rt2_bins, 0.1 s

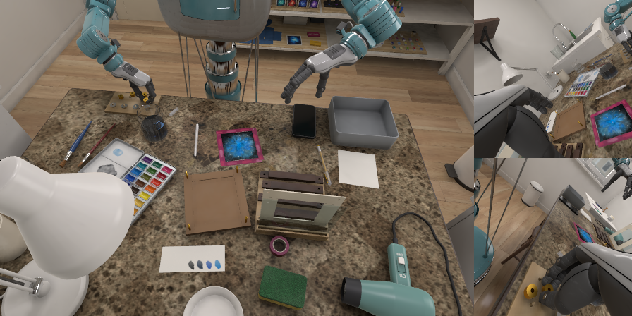R 367 -185 25, 0 0 -100, 13 99 0, 8, tips 15 34 124, 24 56 125, 7 59 126. L 473 321 206, 21 -27 -94, -60 72 -34, 96, tips 15 12 123, 21 -106 124, 4 -106 125. Base. Camera 1044 256 672, -59 -11 -80, -18 98 0

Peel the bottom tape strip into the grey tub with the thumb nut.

0 128 128 130 128 128 128 255 128 128 128 128 128 128 128 128 128 120 126 126 132 129 117 3 128 122 130 128 133 130 128 130 128 128 128 128
